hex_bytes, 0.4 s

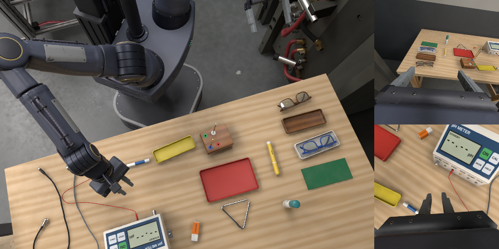R -200 939 50, 34 89 -29, -61 -3 -79, 25. L 272 781 558, 27 47 -84, -95 -2 -32, 110. Camera 1022, 0 96 27, 100 0 0

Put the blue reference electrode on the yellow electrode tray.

6FF73A75D9887C14C2BD0800800800800800800000
